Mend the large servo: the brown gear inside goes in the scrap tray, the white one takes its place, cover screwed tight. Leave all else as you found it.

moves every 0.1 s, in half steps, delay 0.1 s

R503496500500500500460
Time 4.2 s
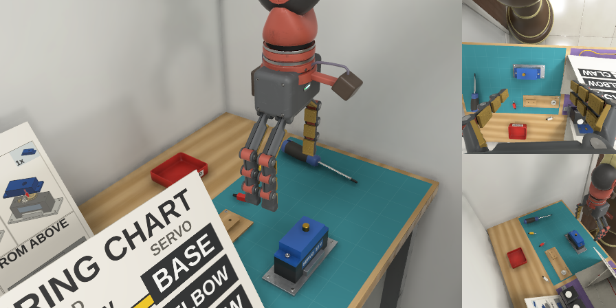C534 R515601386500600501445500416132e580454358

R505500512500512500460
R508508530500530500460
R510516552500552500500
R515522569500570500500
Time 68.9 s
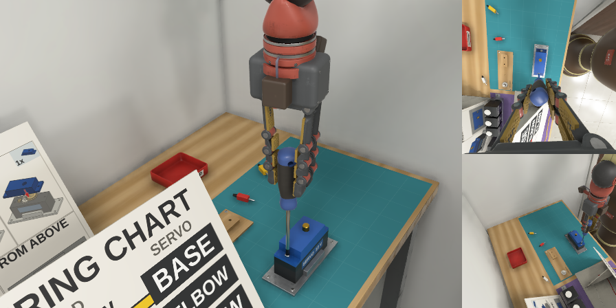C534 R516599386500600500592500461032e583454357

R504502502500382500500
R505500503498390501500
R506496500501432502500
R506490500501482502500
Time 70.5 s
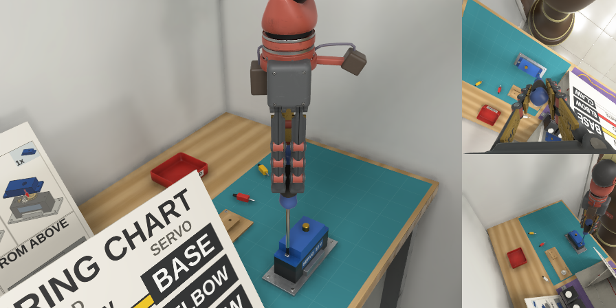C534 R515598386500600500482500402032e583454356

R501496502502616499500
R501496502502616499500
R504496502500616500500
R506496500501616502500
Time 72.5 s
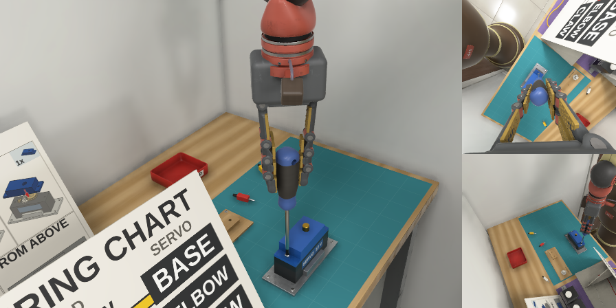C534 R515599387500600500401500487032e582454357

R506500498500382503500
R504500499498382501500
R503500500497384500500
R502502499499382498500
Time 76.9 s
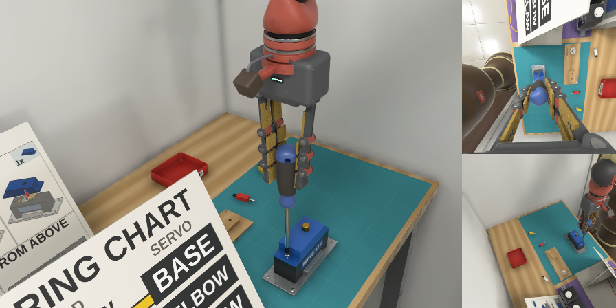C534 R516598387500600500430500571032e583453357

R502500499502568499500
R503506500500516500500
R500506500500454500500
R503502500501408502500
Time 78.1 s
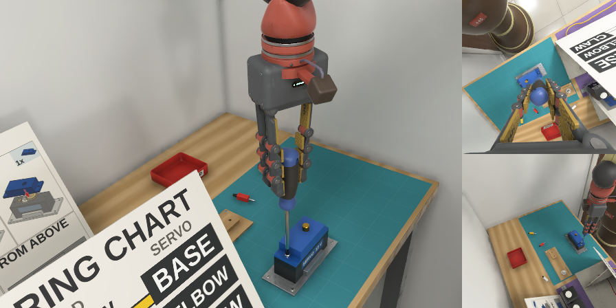C534 R515598386500600501415501447032e582454357

R504502499498382501500
R504502499498382501500
R504502499498382501500
R505502496500382500500
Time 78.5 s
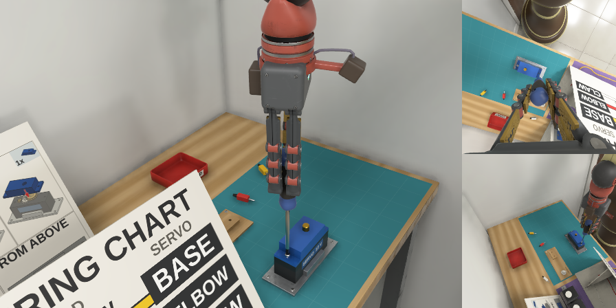C534 R515598386500600500486500401032e582454357

R505502496500382500500
R506502500498382501500
R508502501498382501500
R507502502498382501500
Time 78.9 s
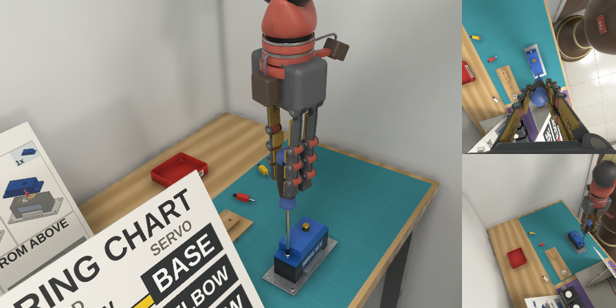C534 R516598386500600500567500426032e582454357

R506502500500382500500
R504502502500382500500
R507502502501382502500
R506500500501390502500
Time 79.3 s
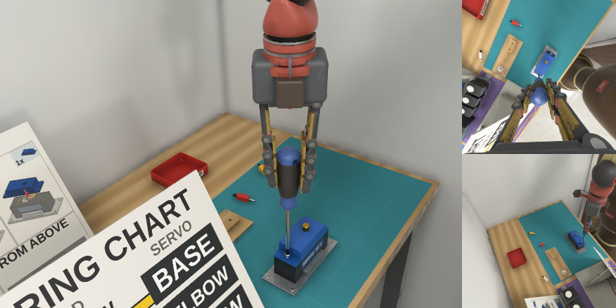C534 R516598386500600500600500504032e582454357

R506496500501430502500
R503490503500482500500
R503490500500544500500
R503492500500592500500
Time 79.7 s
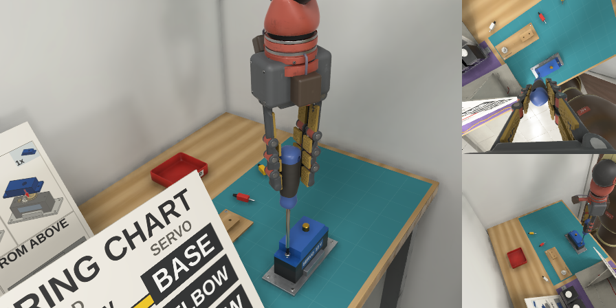C534 R516598386500600500593500537032e583453356

R504496499501612502500
R501496502500614500500
R502498499500614500500
R502498499500616500500
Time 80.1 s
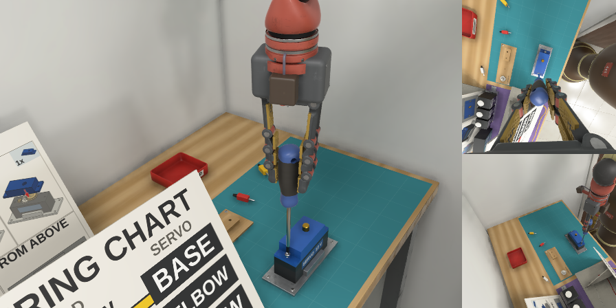C534 R516597386500600500591500457032e584453356

R499496498502616499500
R501496502500616500500
R500496503500616500500
R501496502500616500500
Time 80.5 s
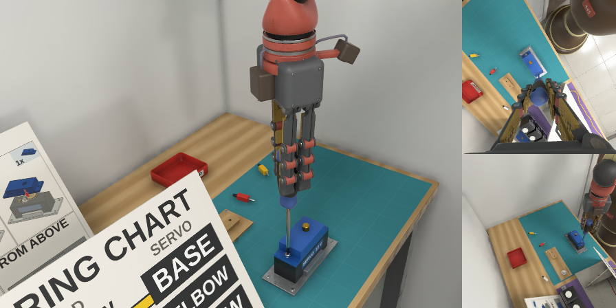C534 R516598386500600500526500403032e583453356

R503496503500616500500
R501496504500616500500
R503496503500616500500
R503496503500616500500
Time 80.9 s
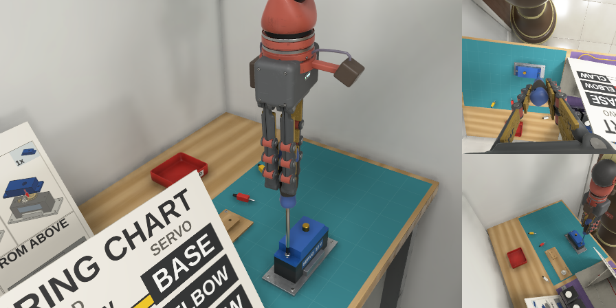C534 R515597386500600500442500418032e583453357

R503496503500616500500
R503496503500616500500
R503496500502616499500
R504496502502616499500
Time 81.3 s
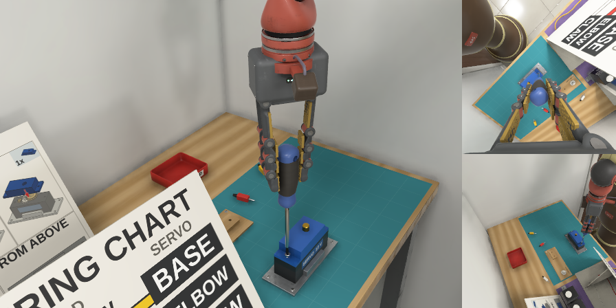C534 R515597387500600500400500492032e583454357

R508496501501616502500
R507498499501616502500
R504496502500616500500
R506496500500608500500
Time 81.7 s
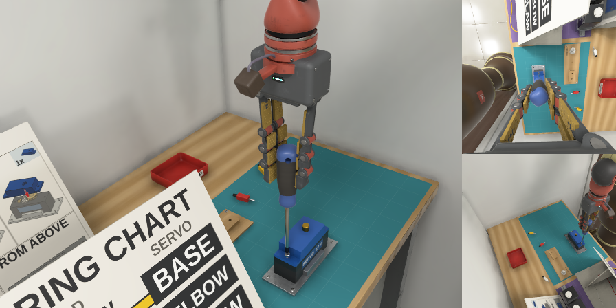C534 R516597387500600500430500571032e583453357

R503498500500568500500
R503498500
hold
R503496500500500500500
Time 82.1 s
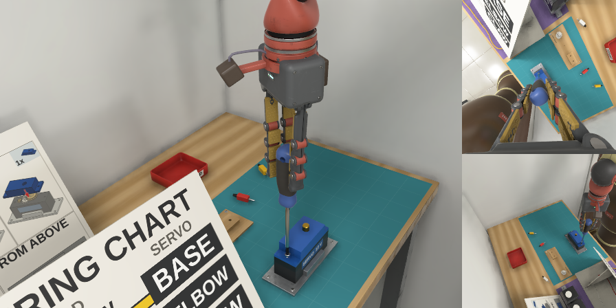C534 R516598387500600500464500593032e583453357

R503496500
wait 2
R503502500
R503506500500492500500
R500504500500452500500
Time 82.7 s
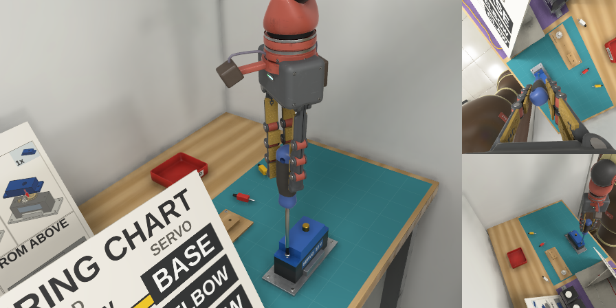C534 R516598387500600500463500593032e583454357

R502502499501408502500
R503502500500388503500
R501502502498384501500
R501502502498384501500
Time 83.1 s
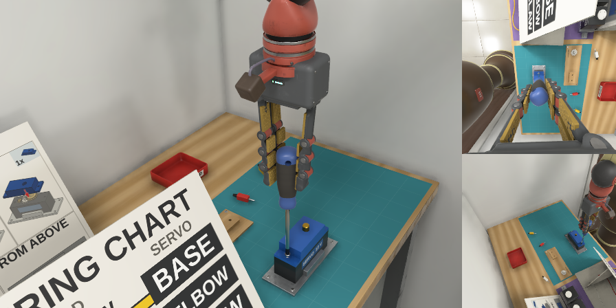C534 R516598387500600500414500551032e582454357

R500502500498382501500
R503502497500382503500
R503502497500384503500
R502502499498384501500
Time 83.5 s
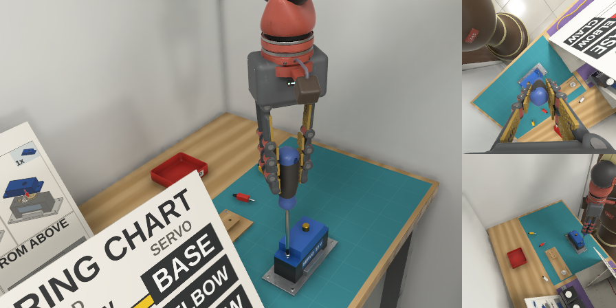C534 R515598387500600501406500466032e582454357

R504502499498382501500
R504502499498382501500
R504502499498382501500
R505502496500382500500
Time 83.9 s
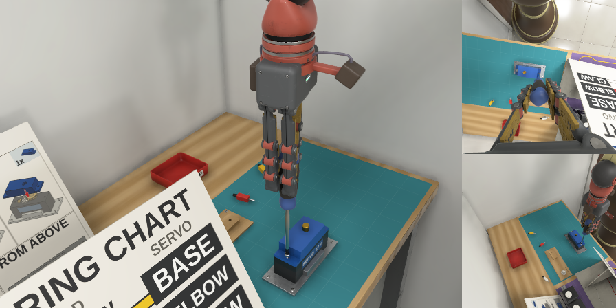C534 R515598386500600500465500406032e582454357

R505502496500384500500
R506502498500384500500
R508502501498382501500
R508502501498382501500
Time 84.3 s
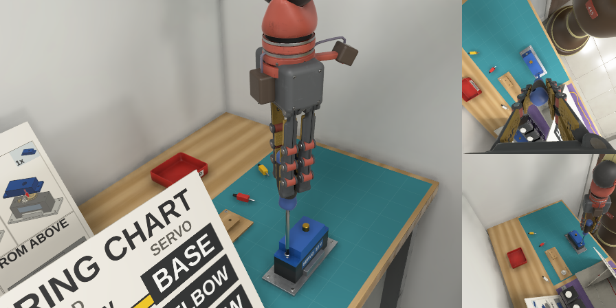C534 R516598386500600501549501413032e582454356

R507502499500384500500
R506502500500384500500
R507502502500382500500
R505502503500382500500
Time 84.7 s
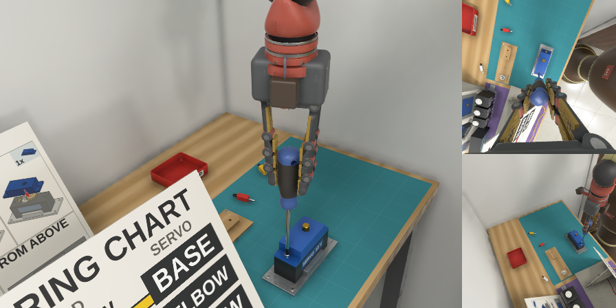C534 R516598386500600500598500482032e583454356

R505502503500390500500
R504502502500432500500
R504502502500474500500
hold
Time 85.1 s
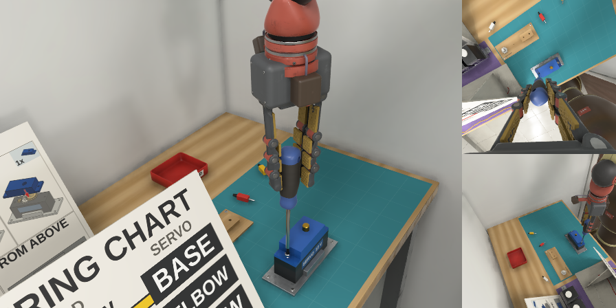C534 R516598386500600500590500543032e583454357

hold
R506482498501502502500
R508462501501506502500
R515450514500522500500
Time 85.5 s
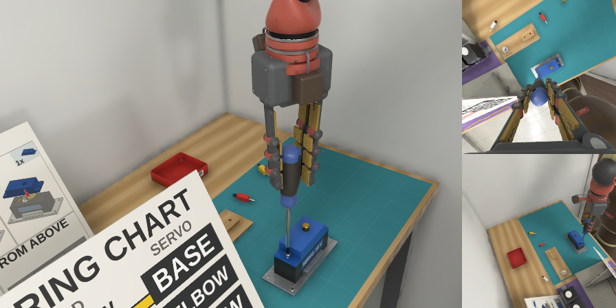C534 R516596386499600500590500543032e584453356

R524456527499540498500
R535476547499564498500
R547496557502582499500
R560508572502590499500
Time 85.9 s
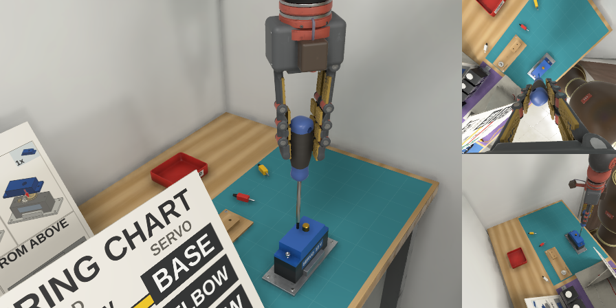C534 R522590394500600499600500507032e590450356

R566510580502588499500
R555510564502576499500
R538516544502560499500
R525534529503536497500
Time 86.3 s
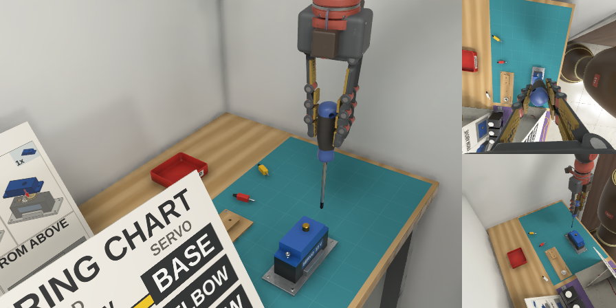C534 R534592408499600499586500448032e594450361

R522552526502516499500
R514562517
R510560505501500502504
R506552498
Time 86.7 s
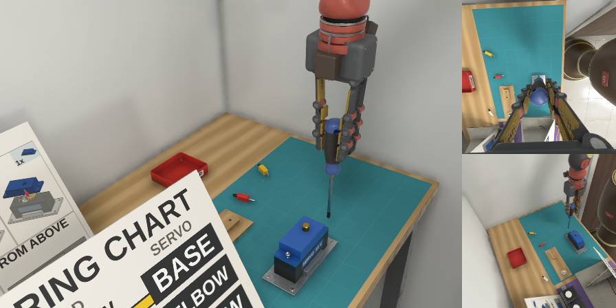C534 R537605413500600499579500438032e590455368

R503538497
R501518502
R502504509500500500500
R510500518
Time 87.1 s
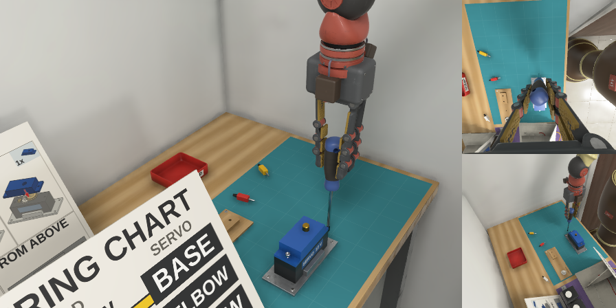C534 R538612413500600500579500439032e586459372

R521500524
R530504535
R538510544
R546520553
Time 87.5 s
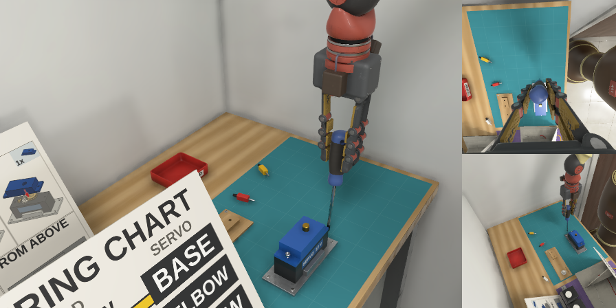C534 R542612419499600500579501439033e587459375

R550530558
R550542558
R547550555
R542558548
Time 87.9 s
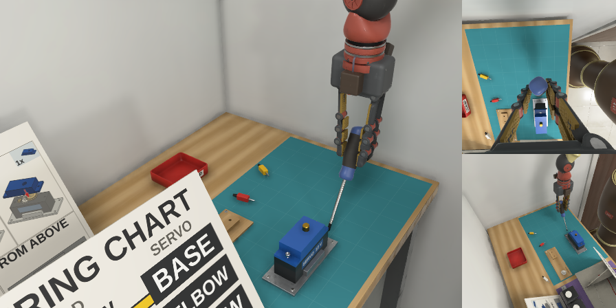C534 R552620432499600499579500439033e588463384

R538564544
R531568536
R525568529
R518562518
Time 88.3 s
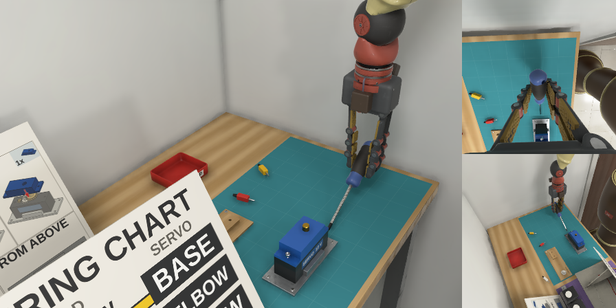C534 R559634442500600499579500439033e587473396

R513554512
R508542506
R506530500503500500515
R503514497503500500514
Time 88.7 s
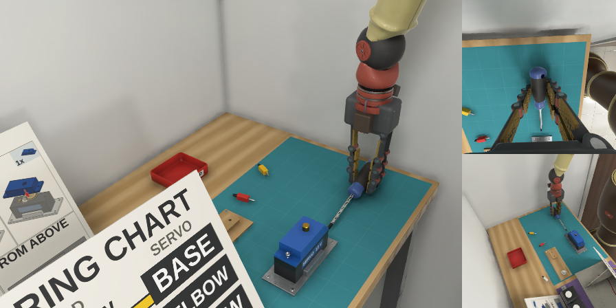C534 R561646444499600499579500438032e585482404

hold
Re482498516
hold
R502498499
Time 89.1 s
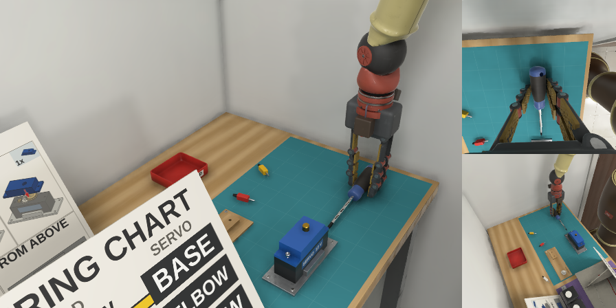C534 R561647444499600500579501438040e585483406

hold
hold
hold
hold
hold
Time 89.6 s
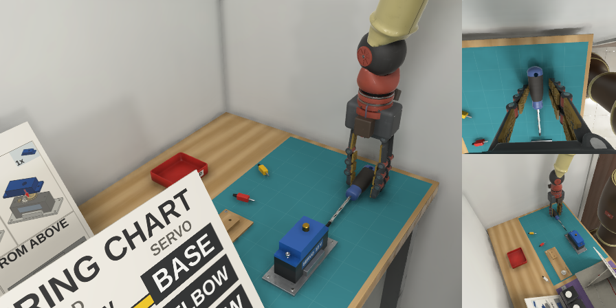C534 R562647444499600500579501438047e584483406

hold
R499496496
hold
R499498496
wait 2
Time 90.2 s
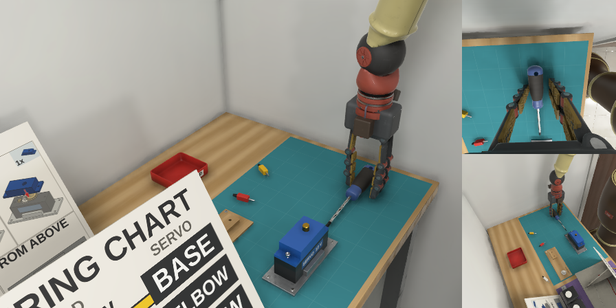C534 R561647444499600500579501438047e584483406

R502472499
R500446497
R499416496
R493406485499500498512
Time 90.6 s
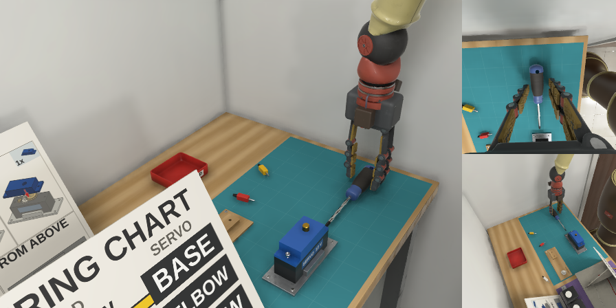C534 R561640444499600500579501438047e586479403

R468420459
R444450426
R429476408
R424490402
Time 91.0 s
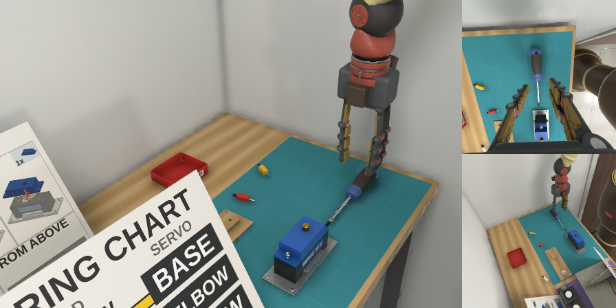C534 R553626433500600501579500438050e586468391

R425498401
R428498401
R433498410
R441498419
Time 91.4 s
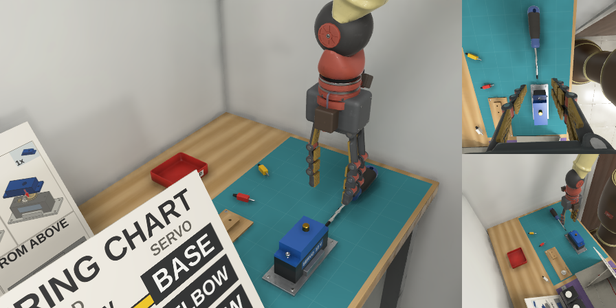C534 R537625413500600501579500438059e578466379

R450498432498500501500
R458498442
R465498453
R476498466
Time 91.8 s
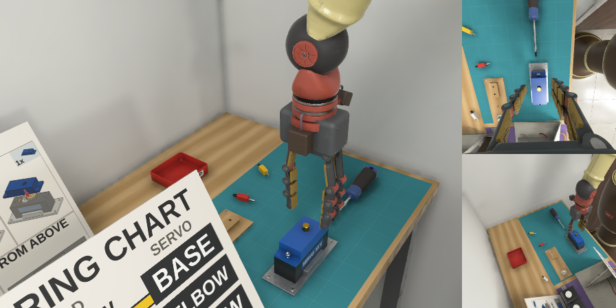C534 R526625399501600501579500438059e572466371

R489498481
hold
hold
R501498502
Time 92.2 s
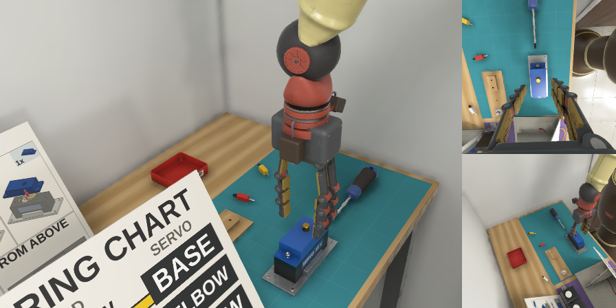C534 R523625395500600500579500438059e570466369

hold
hold
hold
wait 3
R505496503
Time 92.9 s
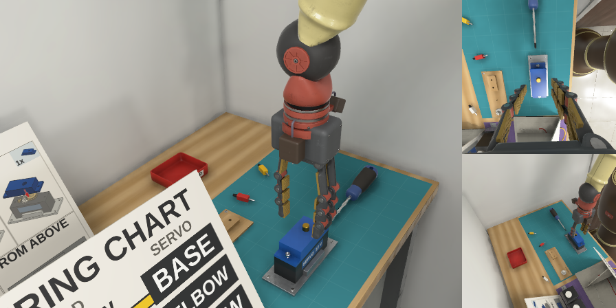C534 R523625395500600500579500438059e570466369

hold
hold
hold
R501518502
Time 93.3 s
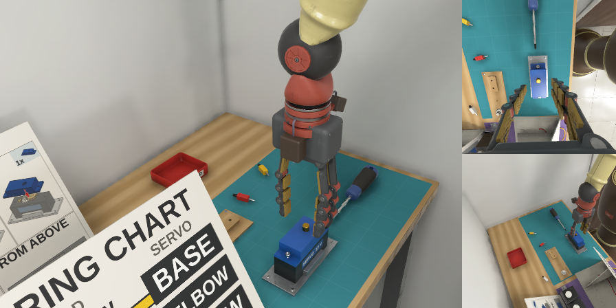C534 R523625396500600500579500438058e570466369

R503540503
R505546503
R504538502
R501518502
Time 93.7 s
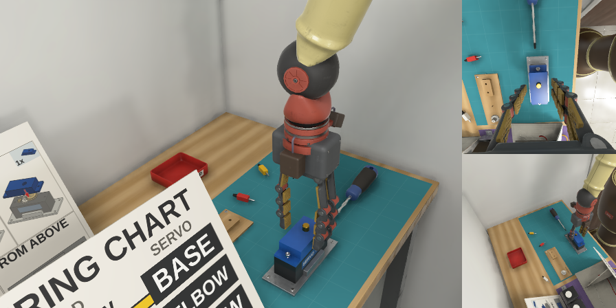C534 R523634396500600500579500438059e566471372

hold
R503496500
R504498499500500500460
R503498500500500500460
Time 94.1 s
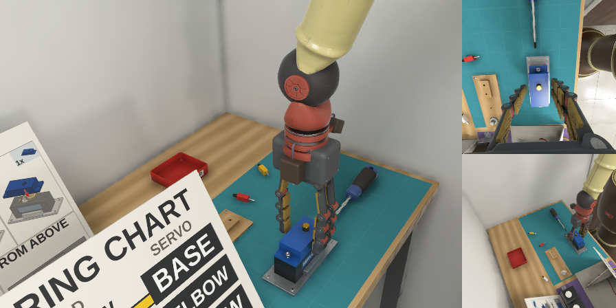C534 R523635396500600500579500438058e564472372

R501496502500500500460
hold
R503496500500500500460
R503498500500500500460
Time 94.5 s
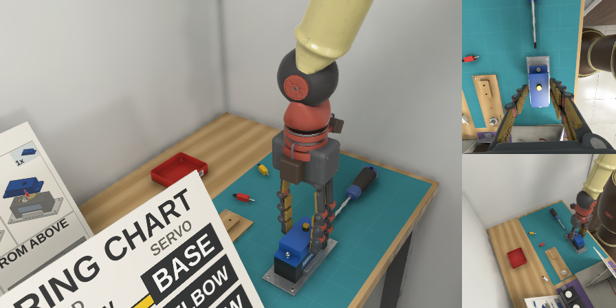C534 R523635396500600500579500438047e564473372

R503498500500500500460
R503498500500500500490
R503498500500500500490
R503498500500500500490
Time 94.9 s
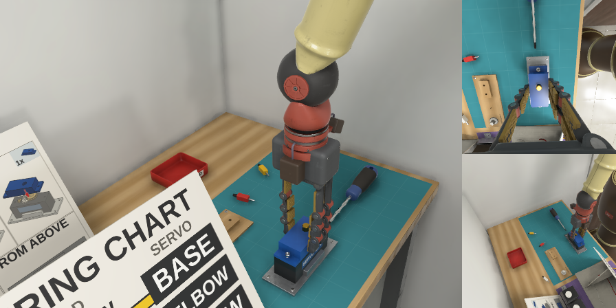C534 R523635396500600500579500438041e564473372

hold
hold
hold
hold
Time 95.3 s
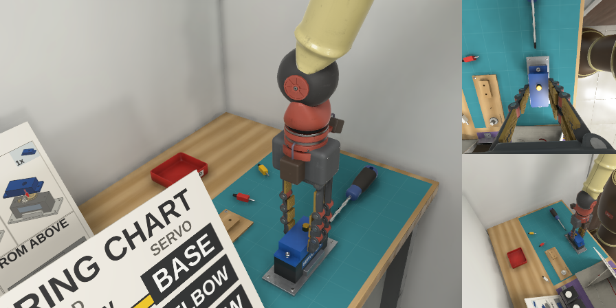C534 R523635396500600500579500438041e564473372

R503490500
R502482499
R502472499
R503466500
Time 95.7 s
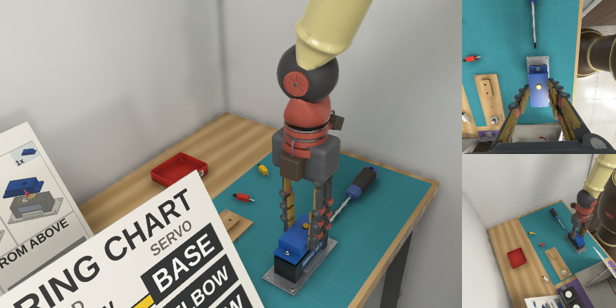C534 R523633396500600500579500438041e565471372

R501462502
R500460503
R494460505
R486464512500502500500
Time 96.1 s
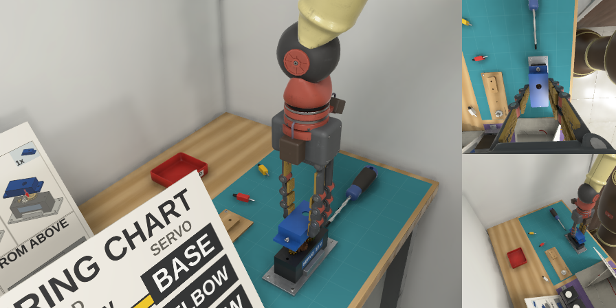C534 R523626396500600500579500438041e569467369

R479474515500516500500
R476488518500534500500
R470496523500556500500
R461496528501576502500
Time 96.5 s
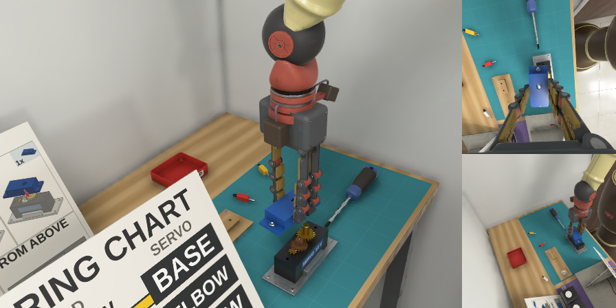C534 R518621399501600500566500425041e570466369

R445496537501590502500
R434496543501596502500
R433496547501598502500
R434496546501598502500
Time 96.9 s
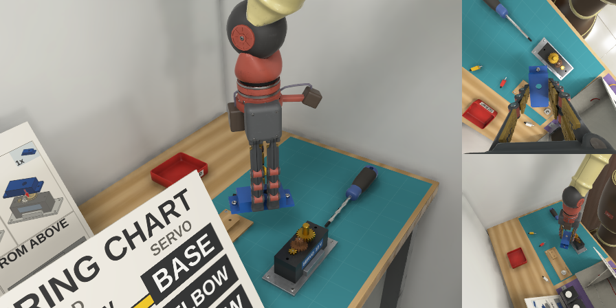C534 R505621408501600500504500400041e564470373

R451498535501588502500
R467502523501574502500
R474510519501552502500
R474522519500530503500
